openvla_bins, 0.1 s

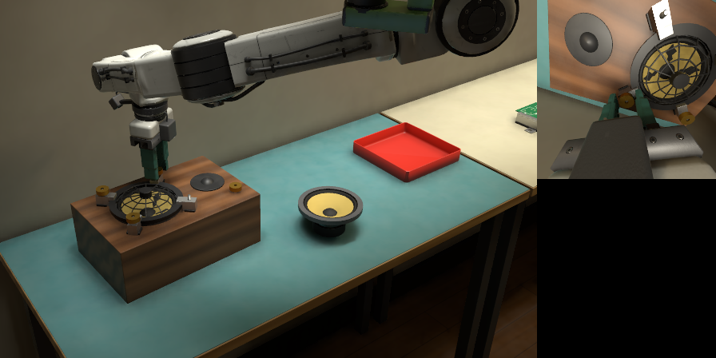R -232 -21 1385, 0 86 52, -35 48 -80, 32. Base. Camera 1650, 0 -86 -51

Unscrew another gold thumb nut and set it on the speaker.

128 128 128 128 137 133 43 128 128 128
